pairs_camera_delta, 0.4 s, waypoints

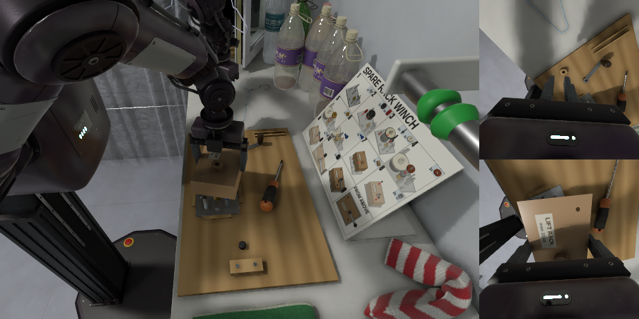R -48 7 659, 0 70 72, 98 13 -13, 104. L -60 -199 845, 0 69 72, 82 42 -40, 19. Base. Camera 626, 0 -69 -72

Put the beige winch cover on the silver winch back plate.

R: position x=-17 y=-11 z=+10 rotation rx=+0.1 ry=-10.6 rz=-11.0 grip=-10 | L: position x=+0 y=+0 z=+0 | base forward=+0 left=+0 turn_left=+0.0
